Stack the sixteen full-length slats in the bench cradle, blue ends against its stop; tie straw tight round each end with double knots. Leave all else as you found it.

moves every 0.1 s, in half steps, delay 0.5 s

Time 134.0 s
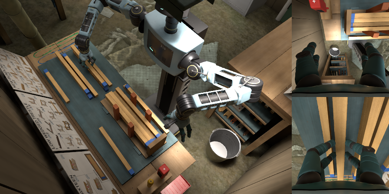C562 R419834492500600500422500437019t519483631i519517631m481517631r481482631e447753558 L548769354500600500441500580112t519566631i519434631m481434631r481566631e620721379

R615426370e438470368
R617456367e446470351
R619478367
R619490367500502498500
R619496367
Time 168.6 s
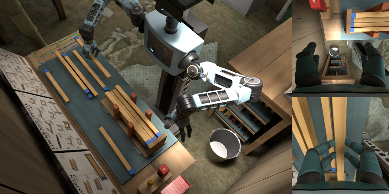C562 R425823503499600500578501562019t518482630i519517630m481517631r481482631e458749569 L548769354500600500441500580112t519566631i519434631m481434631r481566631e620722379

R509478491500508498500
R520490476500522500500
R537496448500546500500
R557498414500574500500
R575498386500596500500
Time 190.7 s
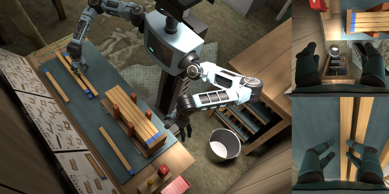C562 R408841481500600500422500438028t518478631i519523631m481523631r481478631e439756545 L548769354500600500440500580112t519566631i519434631m481434631r481566631e620722379

hold
R500498502
hold
R498500500
R496506496
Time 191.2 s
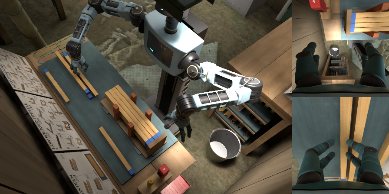C562 R407838481500600500422500438028t518478631i519522631m481522631r481478631e439756545 L548769354500600500441500580112t519566631i519434631m481434631r481566631e620722379

R495510494
R495514494
R498514498
R500512500
R504508504
R509504505
R511500509
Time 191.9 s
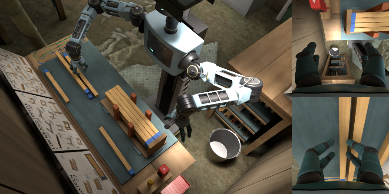C562 R407839480500600500422500438028t518478631i519522631m481522631r481478631e439756544 L548769354500600500441500580112t519566631i519434631m481434631r481566631e620722379

R513500511
R511500509
R509500507
R504494504
R500484500i500500501
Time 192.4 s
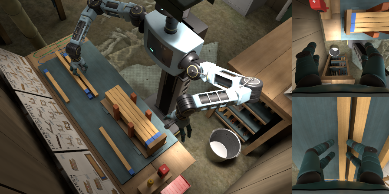C562 R406841480500600500422500438028t518478631i519522631m481522631r481478631e439757543 L548769354500600500441500580112t519566631i519434631m481434631r481566631e620722379

R498480498
R498482498
hold
hold
hold
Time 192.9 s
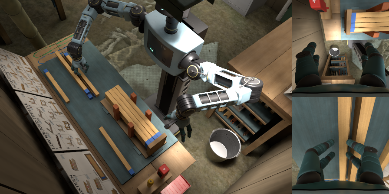C562 R408841481500600500422500438028t518478631i519522631m481522631r481478631e439756545 L548769354500600500441500580112t519566631i519434631m481434631r481566631e620722379

Ri500500499
R494498503
R466496503
R432496507
R406498508e482502458
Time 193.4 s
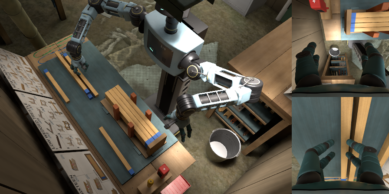C562 R408838481500600500422500438028t518478631i519522632m481522631r481478631e439756545 L548769354500600500441500580112t519566631i519434631m481434631r481566631e620722379

R398504508e481502452
R424510508
R456516505
R484516504
R498514502
hold
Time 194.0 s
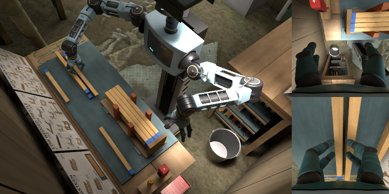C562 R399838482501600500422501438028t518478631i519522631m481522631r481478631e438756542 L548769354500600500440500580112t519566631i519434631m481434631r481566631e620722379

R500504502
R498502498
R494500497
R493500495
R493498495
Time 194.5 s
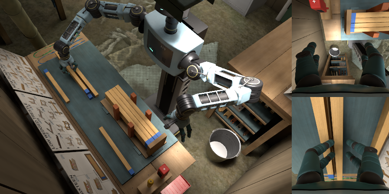C562 R389840482500600500422500438028t518478631i519522631m481522631r481478631e436757537 L548769354500600500441500580112t519566631i519434631m481434631r481566631e620722379

R495498494
hold
hold
Rt501500499
hold
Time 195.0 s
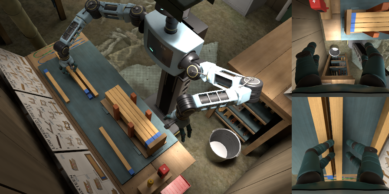C562 R389841482500600500422500438028t518478631i519522631m481522631r481478631e436758535 L548769354500600500441500580112t519566631i519434631m481434631r481566631e620722379

hold
R507500505t500498500i500501500m500502500r500499500
R511502509500502500500
R511506509r500499500
R507510505
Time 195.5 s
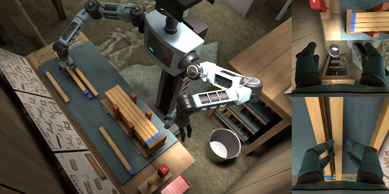C562 R388841481500600500422500438028t518478631i519522631m481522631r481478631e435758534 L548769354500600500441500580112t519566631i519434631m481434631r481566631e620722379

R504512502
R502510502
R502508502
hold
Rt499500501
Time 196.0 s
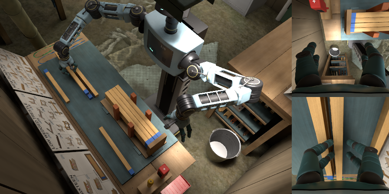C562 R389842482500600500421500439031t519476631i519523631m481524631r481477631e436758536 L548769354500600500440500580112t519566631i519434631m481434631r481566631e620722379

hold
hold
hold
Rt500506500i500496500m500495500r500505500
hold
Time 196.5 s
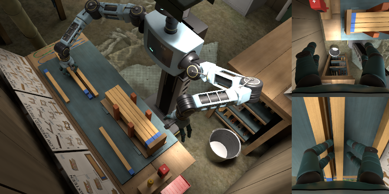C562 R389843482500600500421500439031t519476631i519523631m481524631r481477631e436759535 L548769354500600500440500580112t519566631i519434631m481434631r481566631e620722379

Rt500504499i500496500m500495500
Rt500499499i500496500m500495500r500505500
Ri500501500m500495500r500505500
Rt500502499i500498499m500497499r500502499
Rt500507499i500492498m500492497r500509497
Rt500511497i500486495m500486494r500515494
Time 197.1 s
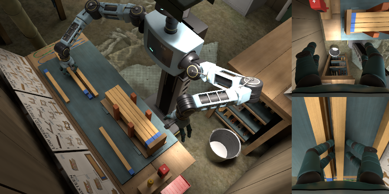C562 R389844482500600500421500439024t518480632i519521631m481521631r481480631e436759535 L548769354500600500441500580112t519566631i519434631m481434631r481566631e620722379

R500496502t500511496i500484494m500484493r500517493
R500488502
R502468502m500484494
R502440500t500509497r500515494
R502408500
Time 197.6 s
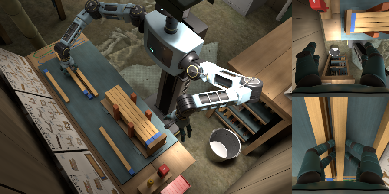C562 R389844482500600500421500439021t518482630i519519631m481518631r481481631e436759535 L548769354500600500441500580112t519566631i519434631m481434631r481566631e620722379

R502380500
R502364502
R502356502e504460518
R502360502e503462512
R502370502e502464504
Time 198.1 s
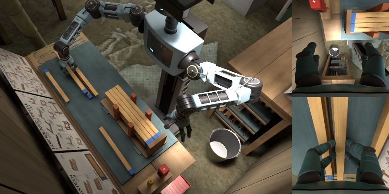C562 R389840482500600500421500439019t518483630i519518630m481517631r481483631e436757537 L548769354500600500441500580112t519566631i519434631m481434631r481566631e620722379

R504394502
R504424502
R506456497
R509478493
R526490479
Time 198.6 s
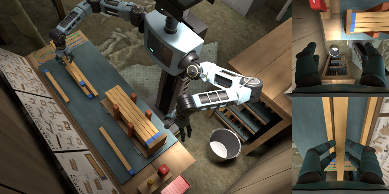C562 R389814482499600500421499439019t518483630i519518630m481517631r481483631e437750541 L548769354500600500440500580112t519566631i519434631m481434631r481566631e620722379

R552496458
R579498432
R605498409
R622498395e486492459
R631498388
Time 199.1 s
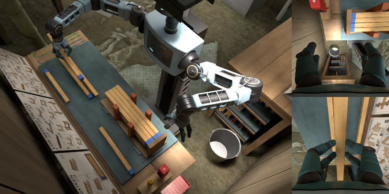C562 R389800482500600500421500439019t518483630i519518630m481517631r481483631e437747542 L548769354500600500441500580112t519566631i519434631m481434631r481566631e620722379

R635498386
R637498385
R637498385e482494405
R635498386498498498500e487494395
R635498386e494492384
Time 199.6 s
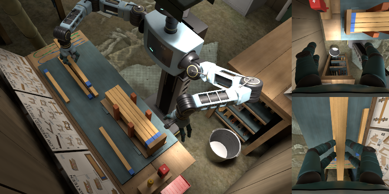C562 R404800468500600500421500439019t518483630i519518630m481517631r481483631e436746538 L548769354500600500441500580112t519566631i519434631m481434631r481566631e620722379

R637500385e503494373
R637500385e514492364
R637498385
R635498386
R635498386
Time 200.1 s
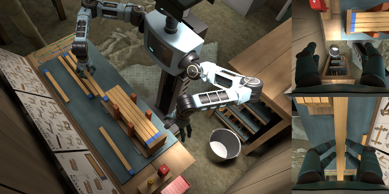C562 R431799445499600501421500439019t518483630i519518630m481517631r481483631e432745521 L548769354500600500441500580112t519566631i519434631m481434631r481566631e620721379

R635498386e568496358
R635498388
R624498397498498500500
R607498411
R582500435
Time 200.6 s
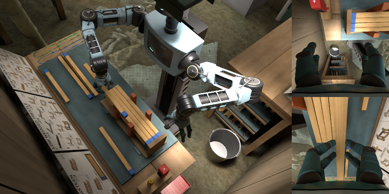C562 R457800421500600501421500438019t518483630i519518630m481517631r481483631e435744494 L548769353500600500441500580112t519566631i519434631m481434631r481566631e620722379

R550498461
R526502481
R509508493
R502514500
R500520502
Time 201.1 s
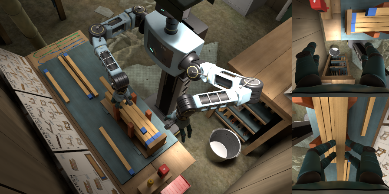C562 R482800399500600502422501438019t518483630i519518630m481517631r481483631e450743468 L548769353500600500441500580112t519566631i519434631m481434631r481566631e620722379

R500518502498500500500
hold
R500504504
hold
hold
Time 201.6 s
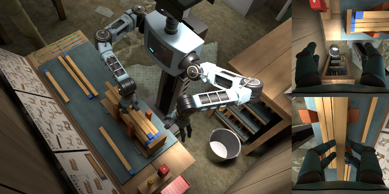C562 R489801393500600501422500437019t518483630i519518630m481517631r481483631e455745462 L548769354500600500441500580112t519566631i519434631m481434631r481566631e620722379

hold
hold
hold
hold
Rt500510497i500484494m500485494r500514495
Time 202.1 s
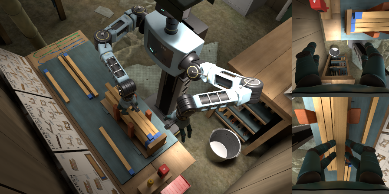C562 R489803393500600500422500437019t518483630i519518630m481517631r481483631e455746463 L548769353500600500440500580112t519566631i519434631m481434631r481566631e620722379

R501498506
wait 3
R494516499500498500500
R489538495
R490562497e506526495
R494574499500498500500e507530493
R498564496
R499544494
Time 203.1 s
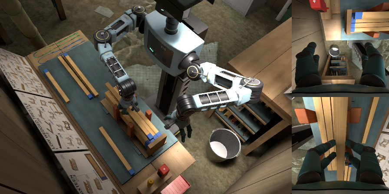C562 R489803394500600500422500437019t518483630i519518630m481517631r481483631e455746463 L548769353500600500441500580112t519566631i519434631m481434631r481566631e620722379

R499522494
hold
hold
R500500502
hold
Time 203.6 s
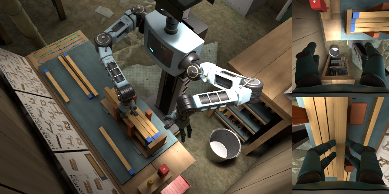C562 R487815392500600501423500436019t518483630i519518630m481517631r481483631e456751462 L548769353500600500440500580112t519566631i519434631m481434631r481566631e620722379

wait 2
Rt500505498i500492497m500492498r500507498
Rt500501500i500501500m500501500r500501500
Rt500498500i500502500m500502500r500498500
Rt500496500i500504500m500504500r500496500
Rt500492500i500508500m500508500r500492500
Rt500491500r500492500
R500500504t500494500i500505500r500495500
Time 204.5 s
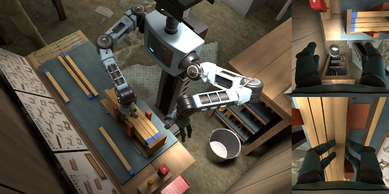C562 R487818391500600500423500436020t518482631i519518630m481518631r481482631e457752461 L548769353500600500441500580112t519566631i519434631m481434631r481566631e620722379

hold
R500496504
R500488504
R497468506
R491442513
R473426531
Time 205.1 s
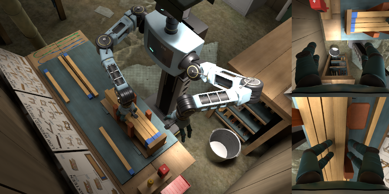C562 R487818391500600500423500436038t518473631i519526631m481526631r481473631e457752461 L548769353500600500441500580112t519566631i519434631m481434631r481566631e620722379

R446424560
R419440589500502500500e424464584
R397462613
R382482627
R377492635
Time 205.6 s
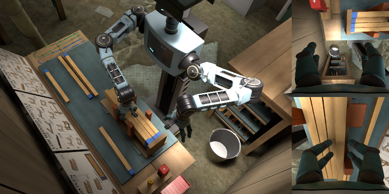C562 R487814392500600500423500436038t518472631i519527631m481527631r481473631e456750462 L548769353500600500441500580112t519566631i519434631m481434631r481566631e620722379

R375498637
R375498637e453500654
R375502637e469498652
R375506637502502500500
R376522639
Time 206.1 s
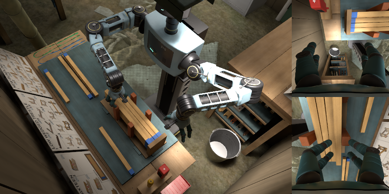C562 R469803410500600499423499437038t518472631i519527631m481527631r481473631e438745485 L548769354500600500441500580112t519566631i519434631m481434631r481566631e620722379

R374548640
R374578640
R374606640e523528608
R377622637504502502500e528532592
R379628633502502502500e525528572
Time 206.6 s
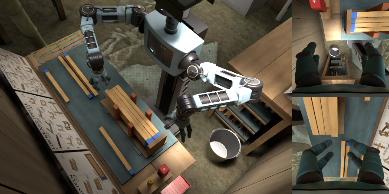C562 R444803437500600499422499437038t518472631i519527631m481527631r481473631e432746517 L548769353500600500440500580112t519566631i519434631m481434631r481566631e620722379

R394618620
R416594597
R443564568
R470534539
R488516519
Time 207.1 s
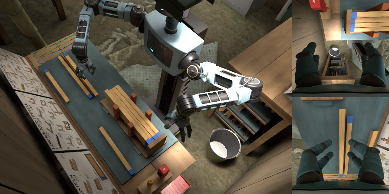C562 R421818461501600499422500438038t518472631i519527631m481527631r481473631e435750536 L548769354500600500440500580112t519566631i519434631m481434631r481566631e620722379

hold
hold
hold
hold
hold
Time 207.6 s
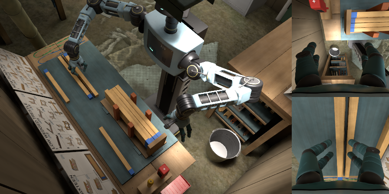C562 R405836479501600500422500438039t518472631i519527631m481527631r481473631e438755543 L548769354500600500441500580112t519566631i519434631m481434631r481566631e620722378

hold
R502498500
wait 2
R502514500
R502530498
R502538500
R502538500
R502530500
R502522502
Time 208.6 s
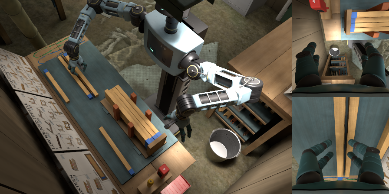C562 R405836479500600500422500438039t518472631i519527631m481527631r481473631e438755543 L548769354500600500441500580112t519566631i519434631m481434631r481566631e620722378

hold
hold
hold
hold
Rt500504500i500496500m500495500r500505500
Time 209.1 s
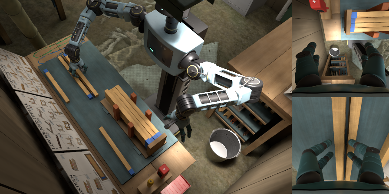C562 R405843479500600500422500438039t518472631i519527631m481527631r481473631e437757541 L548769354500600500441500580112t519566631i519434631m481434631r481566631e620722378

hold
Rt500504500m500495500r500505500
Rt500504501i500496501m500495500r500505500
Rt500504501i500496501m500495500r500505500
Rt500504500i500496500m500495500r500506500
Rt500506500i500495500m500495500r500500499
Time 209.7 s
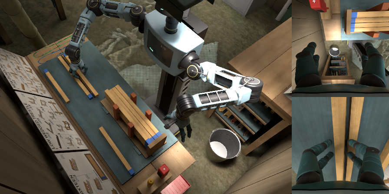C562 R405844479500600500422500438035t518474631i519526631m481525631r481475631e437757541 L548769354500600500441500580112t519566631i519434631m481434631r481566631e620722378

Rt500506500i500494500m500498500r500499500
Rt500501500m500500499
Rt500503499i500497499m500495499r500505499
Rt500508497i500491496m500489496r500512497
Rt500512495i500485493m500483494r500517494
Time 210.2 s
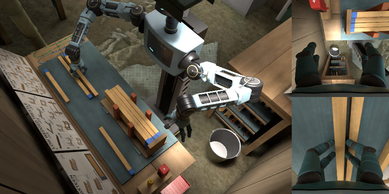C562 R405844479500600500422500438024t518480631i519520631m481519631r481481632e437757541 L548769354500600500441500580112t519566631i519434631m481434631r481566631e620722378

R500496502t500513495i500484493m500483493r500517493
R502488502r500516494
R502468502t500511496
R502438500
R500408500
R502380500
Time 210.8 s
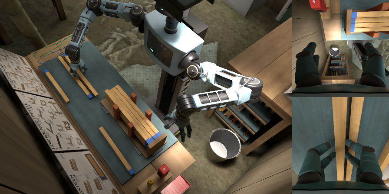C562 R405844479500600500422500438019t518482631i519517631m481517631r481482631e437757541 L548769354500600500441500580112t519566631i519434631m481434631r481566631e620722378

R502362502
R502354502e506462517
R502358502
R502370502
R502396500
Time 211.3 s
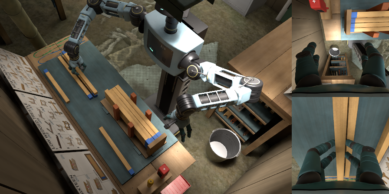C562 R405834479500600500422500438019t518483631i519518631m481517631r481482631e438755543 L548769354500600500440500580112t519566631i519434631m481434631r481566631e620722379

R502428500
R506458497502496500500
R509480493502490500500
R530492479500472500500
R558496456500446500500
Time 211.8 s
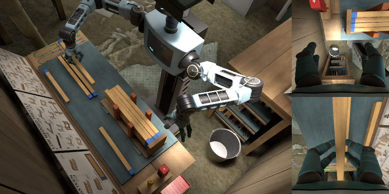C562 R405807479500600499422499438019t518483631i519518631m481517631r481482631e440748547 L548769354500600500441500580112t519566631i519434631m481434631r481566631e620721378

R588498433500418500500
R614498412500394500500e479490448
R630498398500380500500
R638498393500372500500
R642498391500368498500
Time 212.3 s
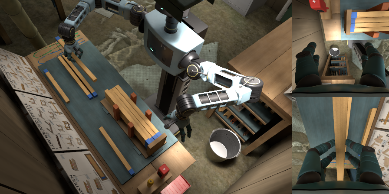C562 R407800477500600500427500431019t518483631i519518631m481517631r481482631e440747547 L548769354500600500441500580112t519566631i519434631m481434631r481566631e620721378

R642500391500368498500
R642500391500366498500e482492367
R643498389500366498500e491490358
R643498389500366498500e505488349
R643498389500368498500
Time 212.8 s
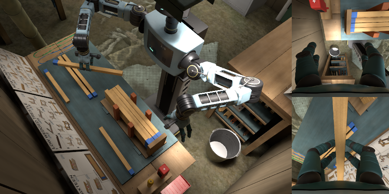C562 R433800456499600500503500400019t518483631i519518631m481517631r481482631e434745532 L548769354500600500440500580112t519566631i519434631m481434631r481566631e620722378

R644498391498368498500
R644498391498368498500
R642498393498366498500
R642498393498368498500e579504353
R632498400498378498500e585502371
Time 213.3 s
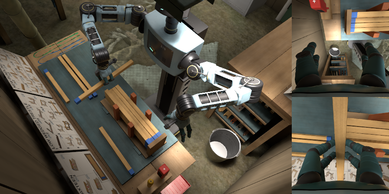C562 R458800435499600501576501435019t518483631i519518631m481517631r481482631e432744510 L548769354500600500441500580112t519566631i519434631m481434631r481566631e620722378

R616500414498394498500e583502393
R586500437498420498500e568504423
R554498460498448498500e545504453
R528502481496472498500e524500477
R511508493e511506489
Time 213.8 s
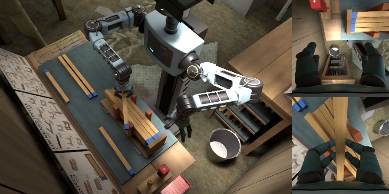C562 R488800411500600501596500529019t518483631i519518631m481517631r481482631e445744474 L548769353500600500441500580112t519566631i519434631m481434631r481566631e620722379

R504514500e504508496
R502518502e502512498
R500518502e502508498
R500512504
hold
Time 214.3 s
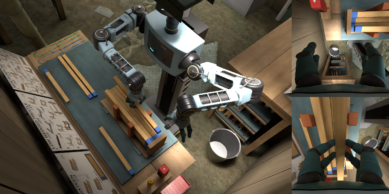C562 R499801402500600501578500562019t518483631i519518631m481517631r481482631e454745464 L548769354500600500441500580112t519566631i519434631m481434631r481566631e620722378

hold
hold
hold
hold
hold
